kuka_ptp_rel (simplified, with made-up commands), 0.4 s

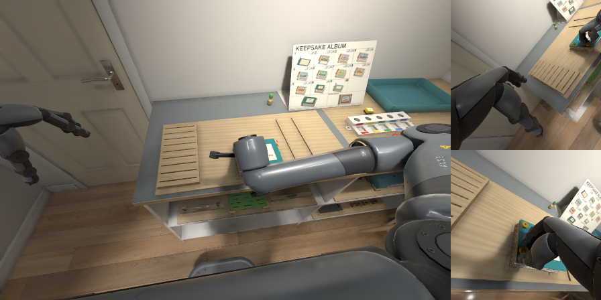R joints 55 64 -82 139 26 -91 112, 453 -113 75, 0 2 -100, 95 -32 0, 14, tips 16 30 124, 25 61 124, 6 60 124, -14 43 57. L joints 67 146 -64 136 -48 46 164, 372 294 307, 0 1 -100, -94 34 0, 96, tips 17 13 122, 29 -106 123, 6 -107 125, -18 -107 121. Torso joints 675. Base. Head -8 52. Camera 124 -10 573, 61 -9 -79, -14 -99 0

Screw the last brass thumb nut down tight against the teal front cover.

R: PTP_REL {A1 0.10, A2 -2.63, A3 0.92, A4 -1.28, A5 2.12, A6 -4.57, A7 4.09}
R: GRIP(0.5)
L: PTP_REL {A1 -0.04, A2 -0.06, A3 -0.13, A4 -0.07, A5 -0.02, A6 -0.07, A7 -0.10}
